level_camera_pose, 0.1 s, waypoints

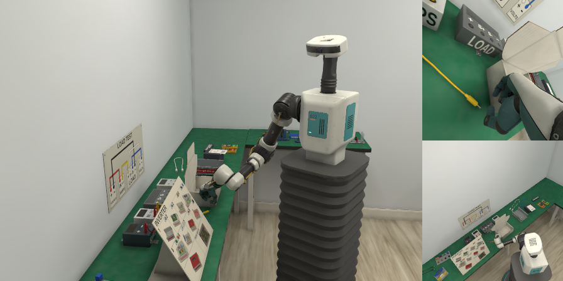R -22 870 1764, 9 98 16, -73 -5 68, 11, tips 17 28 107, 18 65 108, 6 43 74, -10 40 67, -21 40 60. Base. Camera 920, 0 30 96, 100 1 0
R495717691509598516427495568011t500500500i500500500m500500500r500500500l500500500 B500500500

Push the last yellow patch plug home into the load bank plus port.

R492722688509598516426495568011r500501500l500499499
